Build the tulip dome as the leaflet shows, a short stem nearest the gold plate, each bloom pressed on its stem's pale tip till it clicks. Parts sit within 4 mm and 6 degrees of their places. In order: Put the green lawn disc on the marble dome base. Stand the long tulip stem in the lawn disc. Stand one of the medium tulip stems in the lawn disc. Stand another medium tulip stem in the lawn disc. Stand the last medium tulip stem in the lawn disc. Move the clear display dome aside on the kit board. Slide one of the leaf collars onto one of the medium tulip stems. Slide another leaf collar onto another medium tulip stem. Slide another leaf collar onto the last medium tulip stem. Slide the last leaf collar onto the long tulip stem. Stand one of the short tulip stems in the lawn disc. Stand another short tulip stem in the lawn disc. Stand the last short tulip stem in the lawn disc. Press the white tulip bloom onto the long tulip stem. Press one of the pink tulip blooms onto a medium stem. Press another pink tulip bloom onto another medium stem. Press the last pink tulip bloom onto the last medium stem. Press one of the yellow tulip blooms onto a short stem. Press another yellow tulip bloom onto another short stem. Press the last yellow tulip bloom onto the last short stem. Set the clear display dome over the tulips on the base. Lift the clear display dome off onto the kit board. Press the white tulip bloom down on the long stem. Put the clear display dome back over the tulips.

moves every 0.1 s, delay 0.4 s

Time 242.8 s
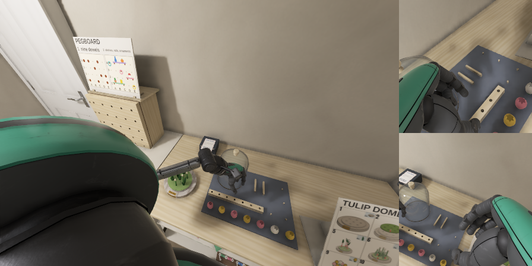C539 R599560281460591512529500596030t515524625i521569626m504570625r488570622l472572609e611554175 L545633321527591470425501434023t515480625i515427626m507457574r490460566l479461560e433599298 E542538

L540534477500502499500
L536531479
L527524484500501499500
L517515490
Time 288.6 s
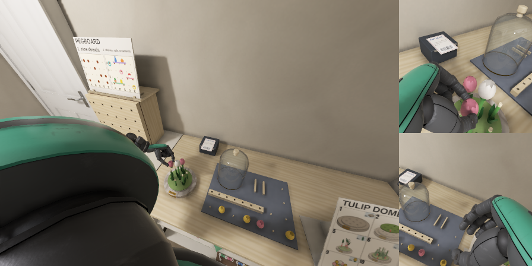C539 R599560281460591512529500596030t515524625i521569626m504570625r488570622l472572609e612554175 L459639362551573455434500425011t515471624i515436626m507455563r490457556l478458551e403580289 E542538

L499503496
L499505499
L500506500
L500506500
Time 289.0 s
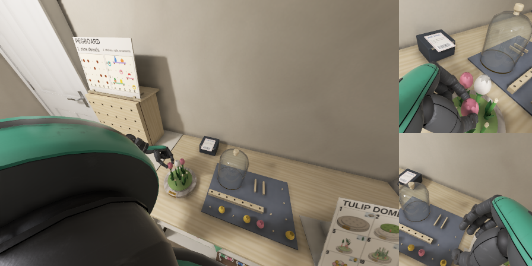C539 R599560281460591512529500596030t515524625i521569626m504570625r488570622l472572609e612554175 L459640359551573454433500426011t515471624i515436626m507455563r490457556l478458551e403580287 E542538

hold
hold
hold
L499503500t502485496i502515495
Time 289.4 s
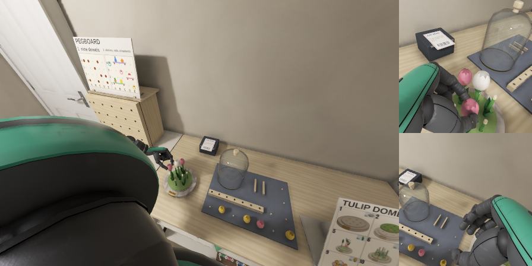C539 R599560281460591512529500596030t515524625i521569626m504570625r488570622l472572609e612554175 L459642358551573454433500426011t515471624i515436626m507455563r490457556l478458551e403581287 E542538

L498507499t503476492i504524491m500500501r500500501l501500501
L498509499t504469488i506530487
L497511499r500499500
L497514499500500501500t501468487i506530487l500500499
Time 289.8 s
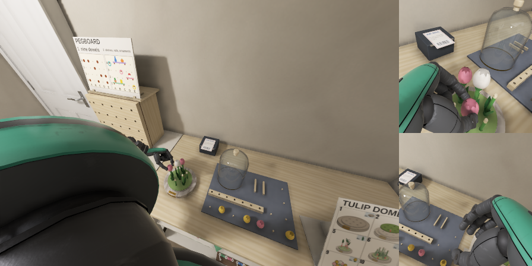C539 R599560281460591512529500596030t515524625i521569626m504570625r488570622l472572609e612554175 L459643358551573454433500426011t515471624i515436625m507455563r490457556l478458551e403581287 E542538

L496516498m500500499r500500499
L497515497r500500499
hold
L498514496
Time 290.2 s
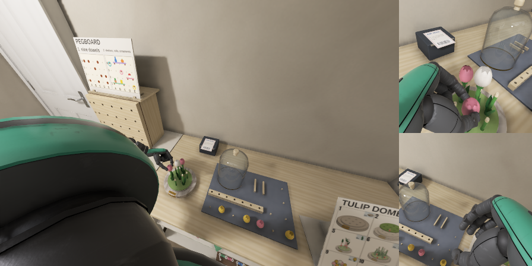C539 R599560281460591512529500596030t515524625i521569626m504570625r488570622l472572609e611554176 L458644360552573455433501425010t520471624i515437625m507455564r490457557l478458552e404582288 E542538

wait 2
L500507497t496475491i504525490e497497499
L501501498t496479493i504520492e495495499
L502500498t495482495i500518494e496496499
Lt496484495i491516494
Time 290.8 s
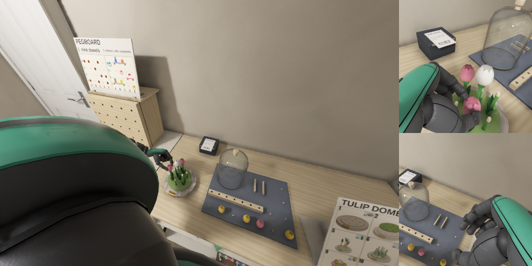C538 R599560281460591512529500596030t515524625i521569626m504570625r488570622l472572609e611554176 L458644360552573455433502425009t522471624i515437625m507455563r490457556l478458551e405582289 E542538

L501501499t500486496i497515495
Lt502487496i500513496
Lt502487497i501512497
Lt502488497i501511497
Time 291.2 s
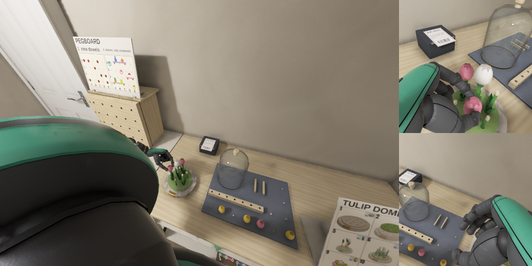C539 R599560281460591512529500596030t515524625i521569626m504570625r488570622l472572609e612554175 L458643359551573454433500425010t518471624i519437626m507455563r490457556l478458551e403581287 E542538

hold
Lt501488497i501510497
hold
hold
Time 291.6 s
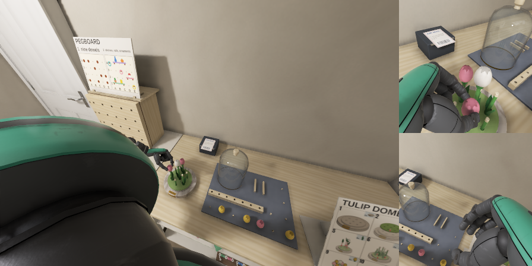C539 R599560281460591512529500596030t515524625i521569626m504570625r488570622l472572609e611554175 L458643359551573455433500425011t518472624i515437625m507455562r490457556l478458551e403581288 E542538

Lt501488497i501509498
L501502499
L502502499
hold
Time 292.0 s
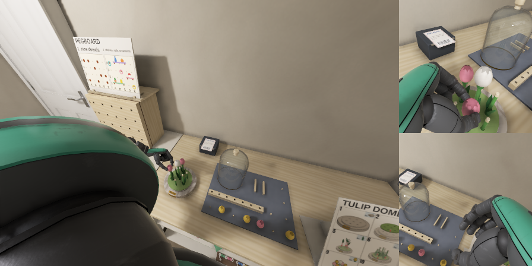C539 R599560281460591512529500596030t515524625i521569626m504570625r488570622l472572609e611554175 L458643359551573455433500425011t519472625i515437625m507455562r490457556l478458551e403581288 E542538

hold
hold
Lt501493498i501506498
L499501499t500498500i500501500
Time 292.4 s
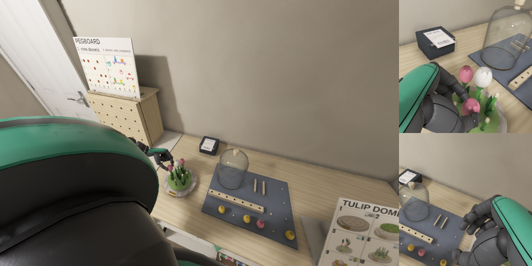C539 R599560281460591512529500596030t515524625i521569626m504570625r488570622l472572609e612554175 L459643359551573455433500425011t519472624i515437625m507455562r490457556l478458551e403581288 E542538

Lt500501500i500499500
L500501499t500501500i500498500
Lt500502500i500498500
Lt500502500i500498500
Lt499505500i500494500m500501503r500501502l500501501
Lt498504500m500501506r500500504l501503503
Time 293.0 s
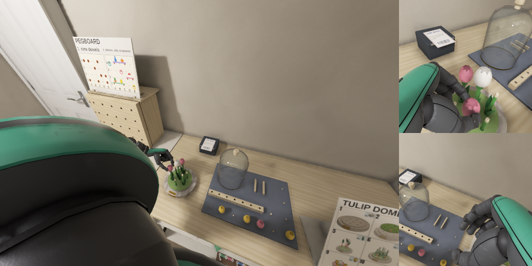C539 R599560281460591512529500596030t515524625i521569626m504570625r488570622l472572609e612554175 L459644359551573455433500425013t519474625i515435625m507455562r490457556l478458551e403581287 E542538

Lt497502500r500501505l500501504
Lt497500500m500500506r500503505l501501503
Lm500500506r500503504l501500506
Lr500501504
Lt499500500m500500503r500499503
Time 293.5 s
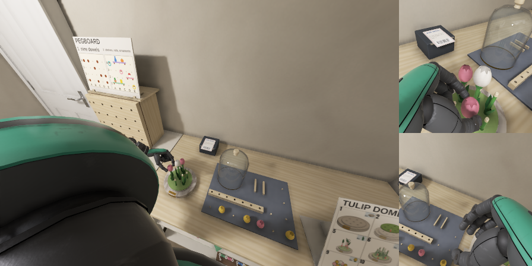C539 R599560281460591512529500596030t515524625i521569626m504570625r488570622l472572609e612554175 L459644358551573454433500425020t518478625i515429625m507456566r490457559l478460552e403581287 E542538

Lr500500502
hold
L496498502r500500501
L489494505
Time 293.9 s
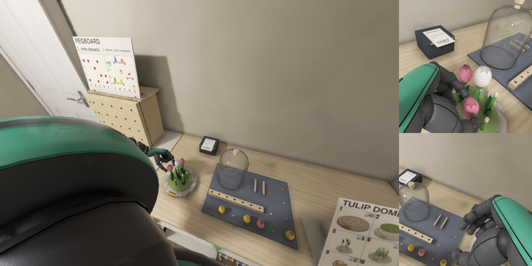C539 R599560281460591512529500596030t515524625i521569626m504570625r488570622l472572609e612554175 L459644358551573454433500425020t516478625i515428625m507457573r490460564l479461558e403581287 E542538

L485486506t500501500i500499500
L487479505501499501500
L493469502502499502500
L499459500502499502500
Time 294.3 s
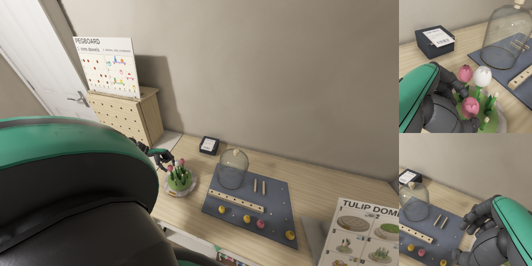C539 R599560281460591512529500596030t515524625i521569626m504570625r488570622l472572609e612554175 L458643359551573454433500426020t515478625i515428625m507457574r490460566l479460559e403580288 E542538

L509456495503499503500e486482488
L521462489503498504500e488486485
L534472482503498504500e495498481
L543482477503498503500e500507482
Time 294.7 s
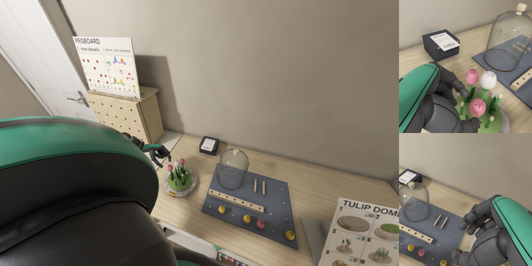C539 R599560281460591512529500596030t515524625i521569626m504570625r488570622l472572609e612554175 L454634361550575456434500425022t515479625i515427625m507457574r490460566l479460559e399576285 E542538

L549489474503498503500e504512484
L551495473503498504500e503509489
L551497473503498504500
L551499473503499504500
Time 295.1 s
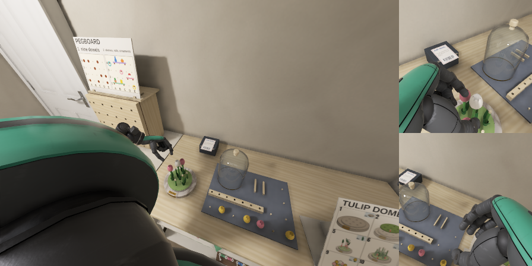C539 R599560281460591512529500596030t515524625i521569626m504570625r488570622l472572609e612554175 L463621356546579461436499423022t515479625i515427625m507457574r490460566l479460559e397574279 E542538

L551500473503499503500
L552499473503498503500
L551499473503498503500
L551499473504498504500
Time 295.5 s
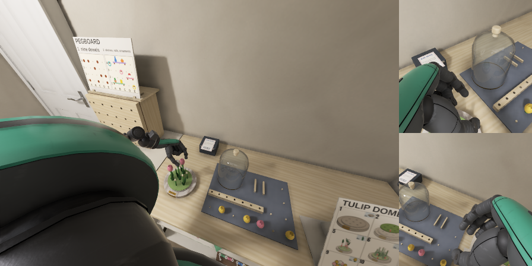C539 R599560281460591512529500596030t515524625i521569626m504570625r488570622l472572609e611554175 L483618346543584466438499421022t515479625i515427625m507457574r490460566l479460559e397575277 E542538

L551501473503498504500
L551503474503498504500
L550507474503498504500
L549511474503498504500e544539509
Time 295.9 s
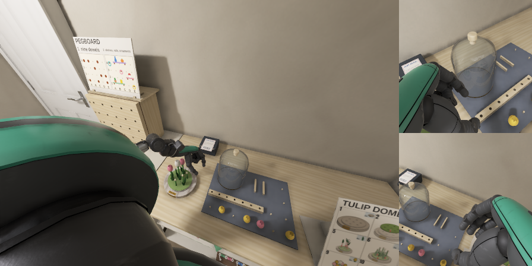C539 R599560281460591512529500596030t515524625i521569626m504570625r488570622l472572609e612554175 L503618335539587470440500420022t515479625i515427625m507457574r490460566l479460559e400577284 E542538

L547517475503498504500
L544525476503498504500
L541533477503498504500
L538538478503498504500
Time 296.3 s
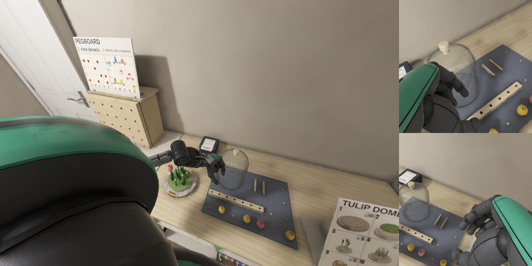C539 R599560281460591512529500596030t515524625i521569626m504570625r488570622l472572609e612554175 L524620325535590475442499419022t515479625i515427625m507457574r490460566l479460559e414589292 E542538

L536540480503498504500
L534541481503499504500
L534541481503499504500
L534541481503498504500
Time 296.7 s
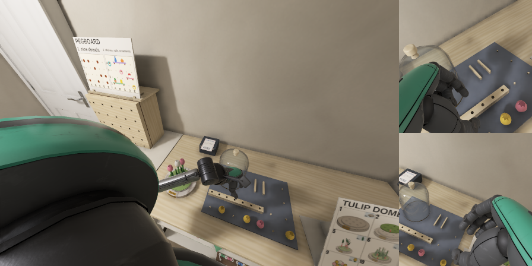C539 R599560281460591512529500596030t515524625i521569626m504570625r488570622l472572609e611554175 L541631316530593479444499417022t515479625i515427625m507457574r490460566l479460559e432603288 E542538

L529535484503498503500
L522527488502499502500
L513516493501499501500
hold
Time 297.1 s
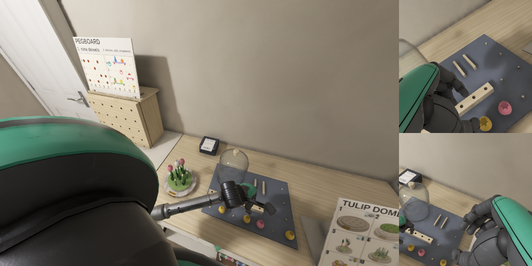C539 R599560281460591512529500596030t515524625i521569626m504570625r488570622l472572609e612554175 L555647309525595483446499416022t515479625i515427625m507457574r490460566l479460559e447609282 E542538

hold
hold
L500500500
L500501500
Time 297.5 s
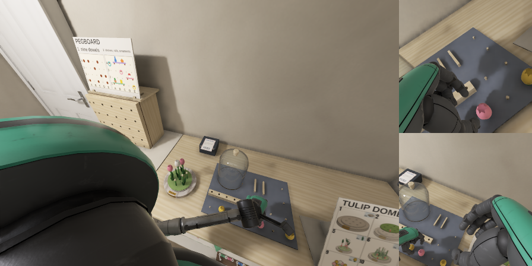C539 R599560281460591512529500596030t515524625i521569626m504570625r488570622l472572609e611554175 L563657304522597486448500415022t515479625i515427625m507457574r490460566l479460559e454610278 E542538

L502508500
L503515500501500501500e504500503
L504521499
L505522499e506499506
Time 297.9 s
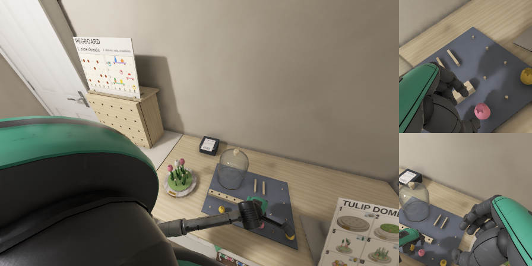C539 R599560281460591512529500596030t515524625i521569626m504570625r488570622l472572609e612554175 L563657304522596486448500415022t515479625i515427625m507457574r490460566l479460559e454610278 E542538

L504520498e505499508
L503516499e504499509
L501509499
L501503499
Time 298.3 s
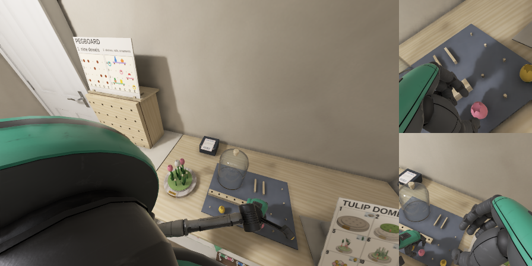C539 R599560281460591512529500596030t515524625i521569626m504570625r488570622l472572609e611554175 L565663304521597487448500415022t515479625i515427625m507457574r490460566l479460559e456610279 E542538

hold
L500499500500501500500t500494500i500505500
hold
Lt500494500i500505500
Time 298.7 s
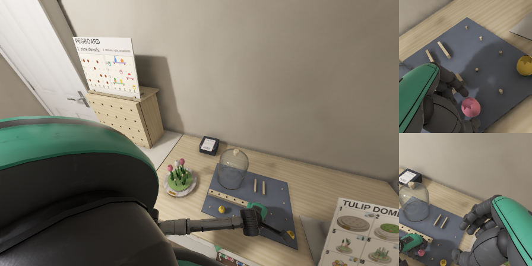C539 R599560281460591512529500596030t515524625i521569626m504570625r488570622l472572609e612554175 L566669304522597487448500415022t515479625i515427625m507457574r490460566l479460559e457610281 E542538

L500500500t500495500i500505500
Lt500495500i500505500
Lt500495500i500505500
Lt500497499i500503499
Lt500493498i501507498m500500498r500500498l500500499
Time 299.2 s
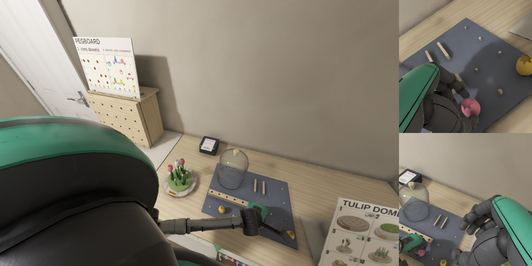C539 R599560281460591512529500596030t515524625i521569626m504570625r488570622l472572609e612554175 L566668304521597487447500415013t515473625i515432625m507457574r490460566l479460559e457610282 E542538

Lt501488496i502511496m500500497r500500497l500500497
hold
Lt501488497i502512497m500500497r500500497
Li501512497m500500497r500500497l501499498
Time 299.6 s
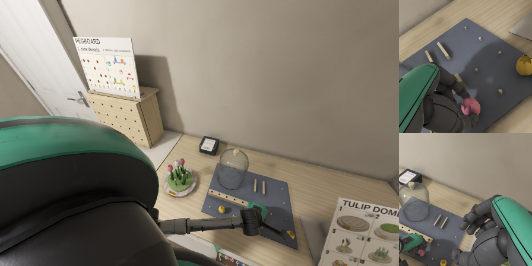C539 R599560281460591512529500596030t515524625i521569626m504570625r488570622l472572609e612554175 L566668304521597487447500415011t515471625i515434626m507457574r490460566l479460559e457610282 E542538

Lm500500497l501499498
Lm500500497r500500497l500499498
hold
L500498500m500500497r500499497l500500498
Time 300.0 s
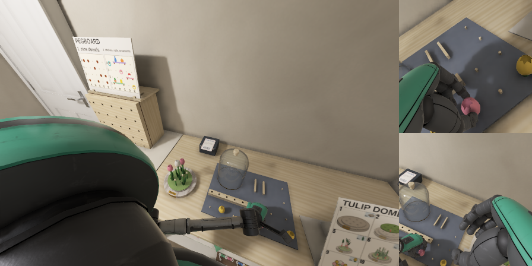C539 R599560281460591512529500596030t515524625i521569626m504570625r488570622l472572609e611554175 L566669304521597487447500415009t515470624i516435625m507456570r490460562l479460556e457610282 E542538

L500491500
L499483501m500500497r500499498l500499498
L493477507500503500500
L486475515500506500500m500499498r499499498l500499498
